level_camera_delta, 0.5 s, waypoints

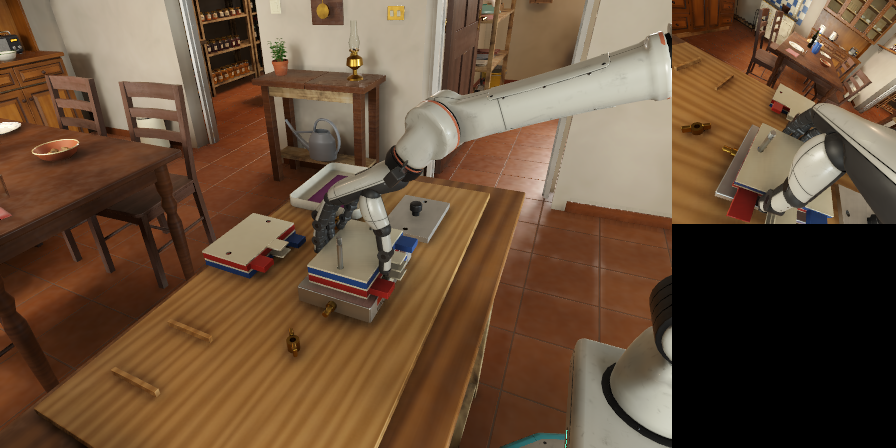R 7 469 663, -6 99 -10, -83 0 56, 120, tips 22 -3 177, 30 137 178, 6 140 178, -18 142 173, -39 133 153. Base. Camera 566, -3 52 85, 100 5 0

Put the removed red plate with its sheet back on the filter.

R500500500500500500516t500490499i500509499m500508500r500507500l499512494 B500500500
